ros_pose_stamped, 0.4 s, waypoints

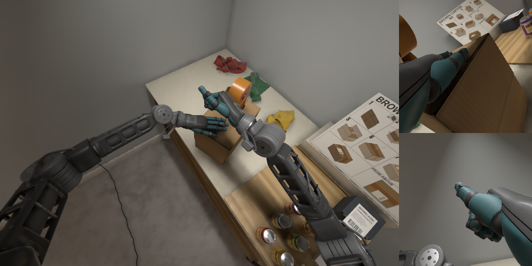R 524 64 1197, 7 90 -43, 78 22 59, 0, tips 66 95 79, 22 41 73, 5 42 71, -12 45 73. L 556 45 964, 9 -34 -94, -20 92 -35, 30, tips 56 -103 75, 27 -144 97, 4 -153 102, -18 -145 98. Base. Head 10 62. Camera 224 11 1597, 46 8 -88, 17 -98 0
right_pose: {position: {x: 0.5243, y: 0.0642, z: 1.1969}, orientation: {x: -0.384, y: -0.754, z: -0.493, w: 0.203}}
right_gripper: {position: 0.0000}
right_thumb: {thumb_x: 0.0660, thumb_y: 0.0946, thumb_z: 0.0795}
right_index: {index_x: 0.0219, index_y: 0.0413, index_z: 0.0734}
right_middle: {middle_x: 0.0047, middle_y: 0.0416, middle_z: 0.0712}
right_ring: {ring_x: -0.0116, ring_y: 0.0445, ring_z: 0.0730}
left_pose: {position: {x: 0.5559, y: 0.0446, z: 0.9644}, orientation: {x: -0.107, y: 0.978, z: -0.175, w: 0.026}}
left_gripper: {position: 0.0300}
left_thumb: {thumb_x: 0.0562, thumb_y: -0.1035, thumb_z: 0.0747}
left_index: {index_x: 0.0267, index_y: -0.1436, index_z: 0.0965}
left_middle: {middle_x: 0.0044, middle_y: -0.1533, middle_z: 0.1018}
left_ring: {ring_x: -0.0176, ring_y: -0.1447, ring_z: 0.0976}
base: {forward: 0.0000, left: 0.0000, turn_left: 0.000}
head: {pan: 0.174, tilt: 1.082}

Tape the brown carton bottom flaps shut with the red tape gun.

right_pose: {position: {x: 0.5221, y: 0.0646, z: 1.1959}, orientation: {x: -0.387, y: -0.751, z: -0.493, w: 0.210}}
right_thumb: {thumb_x: 0.0649, thumb_y: 0.0950, thumb_z: 0.0795}
right_index: {index_x: 0.0220, index_y: 0.0429, index_z: 0.0688}
right_middle: {middle_x: 0.0049, middle_y: 0.0428, middle_z: 0.0665}
right_ring: {ring_x: -0.0116, ring_y: 0.0448, ring_z: 0.0702}
left_pose: {position: {x: 0.5616, y: 0.0551, z: 0.9768}, orientation: {x: -0.118, y: 0.983, z: -0.138, w: 0.015}}
left_gripper: {position: 0.0163}
left_thumb: {thumb_x: 0.0562, thumb_y: -0.1040, thumb_z: 0.0750}
left_index: {index_x: 0.0266, index_y: -0.1403, index_z: 0.1002}
left_middle: {middle_x: 0.0015, middle_y: -0.1293, middle_z: 0.1216}
left_ring: {ring_x: -0.0176, ring_y: -0.1426, ring_z: 0.0998}
